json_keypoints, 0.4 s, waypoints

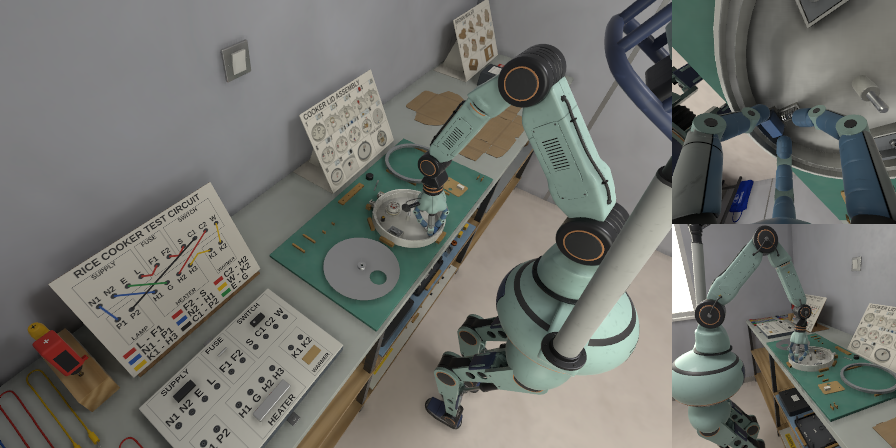R 347 -46 40, -17 -2 -99, 48 -88 -6, 31, tips 0 -26 146, 16 9 143, -23 14 147. Base. Camera 98 824 967, 39 -55 -74, -79 -62 4
{"arm": {"points": [367.2, -43.7, 158.1, 334.5, -23.7, 41.5, 358.9, -68.9, 38.3], "thumb": [0.0, -25.7, 146.3], "index": [16.1, 9.3, 142.7], "middle": [-23.1, 13.9, 146.8]}, "base": [0.0, 0.0, 0.000]}

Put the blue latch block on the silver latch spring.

{"arm": {"points": [367.1, -43.7, 160.6, 332.8, -21.1, 44.2, 360.1, -71.4, 40.6], "thumb": [0.0, -25.4, 146.3], "index": [23.7, 13.8, 147.1], "middle": [-23.1, 13.7, 146.8]}, "base": [0.0, 0.1, 0.000]}
